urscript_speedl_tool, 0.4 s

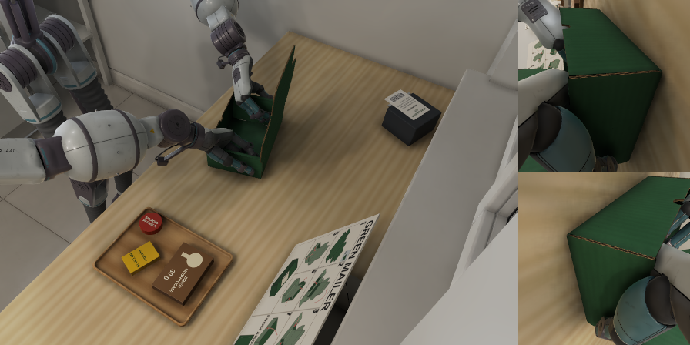R -6 893 738, 76 52 -40, 30 26 92, 5, tips 18 50 153, 29 76 153, 6 73 153. L 57 885 956, 78 58 -22, 27 1 96, 26, tips 20 -36 152, 30 -86 154, 7 -80 153. Base. Camera 928, 2 78 63, 100 -2 0

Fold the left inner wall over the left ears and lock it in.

speedl(in_tool([0.000, 0.000, 0.000, 0.00, 0.00, 0.00]), a=5) # right
rq_move(255) # right
set_thumb([0.000, 0.000, 0.000]) # right
set_index([0.000, 0.000, 0.000]) # right
set_middle([0.000, 0.000, 0.000]) # right
speedl(in_tool([0.003, 0.005, -0.001, -0.01, 0.17, 0.01]), a=5) # left
rq_move(204) # left
set_thumb([0.000, 0.000, 0.000]) # left
set_index([0.002, 0.005, 0.000]) # left
set_middle([0.000, 0.000, 0.000]) # left
set_base([0.000, 0.000, 0.000])
